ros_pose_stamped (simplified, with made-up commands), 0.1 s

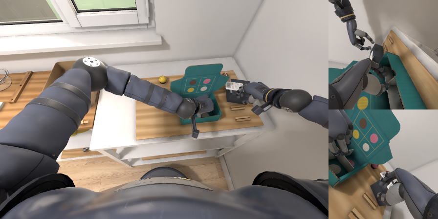R 478 -384 132, 22 -11 -97, 92 35 17, 19, tips 15 30 124, 24 63 125, 6 64 125, -10 40 66, -22 39 60. L 450 -187 84, 46 -3 -89, -18 97 -13, 17, tips 15 -31 125, 24 -63 126, 6 -63 125, -10 -41 66, -22 -39 60. Base. Camera 118 -1 638, 51 0 -86, -1 -100 0
right_pose: {position: {x: 0.4781, y: -0.3839, z: 0.1324}, orientation: {x: 0.568, y: 0.813, z: 0.020, w: 0.122}}
right_gripper: {position: 0.0187}
right_thumb: {thumb_x: 0.0146, thumb_y: 0.0301, thumb_z: 0.1245}
right_index: {index_x: 0.0237, index_y: 0.0634, index_z: 0.1250}
right_middle: {middle_x: 0.0063, middle_y: 0.0641, middle_z: 0.1253}
right_ring: {ring_x: -0.0101, ring_y: 0.0403, ring_z: 0.0658}
right_little: {little_x: -0.0216, little_y: 0.0387, little_z: 0.0598}
left_pose: {position: {x: 0.4498, y: -0.1873, z: 0.0843}, orientation: {x: -0.105, y: 0.966, z: -0.040, w: 0.233}}
left_gripper: {position: 0.0173}
left_thumb: {thumb_x: 0.0148, thumb_y: -0.0306, thumb_z: 0.1248}
left_index: {index_x: 0.0239, index_y: -0.0628, index_z: 0.1256}
left_middle: {middle_x: 0.0062, middle_y: -0.0631, middle_z: 0.1254}
left_ring: {ring_x: -0.0098, ring_y: -0.0406, ring_z: 0.0657}
left_little: {little_x: -0.0215, little_y: -0.0391, little_z: 0.0597}
base: {forward: 0.0000, left: 0.0000, turn_left: 0.000}

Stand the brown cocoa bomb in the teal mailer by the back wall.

right_pose: {position: {x: 0.4780, y: -0.3839, z: 0.1325}, orientation: {x: 0.568, y: 0.813, z: 0.020, w: 0.122}}
right_thumb: {thumb_x: 0.0146, thumb_y: 0.0300, thumb_z: 0.1237}
right_index: {index_x: 0.0237, index_y: 0.0635, index_z: 0.1249}
right_middle: {middle_x: 0.0063, middle_y: 0.0642, middle_z: 0.1254}
right_ring: {ring_x: -0.0102, ring_y: 0.0404, ring_z: 0.0658}
right_little: {little_x: -0.0209, little_y: 0.0396, little_z: 0.0593}
left_pose: {position: {x: 0.4490, y: -0.1830, z: 0.1088}, orientation: {x: -0.105, y: 0.966, z: -0.040, w: 0.233}}
left_gripper: {position: 0.0175}
left_thumb: {thumb_x: 0.0147, thumb_y: -0.0299, thumb_z: 0.1247}
left_ring: {ring_x: -0.0099, ring_y: -0.0405, ring_z: 0.0649}
left_little: {little_x: -0.0210, little_y: -0.0392, little_z: 0.0597}
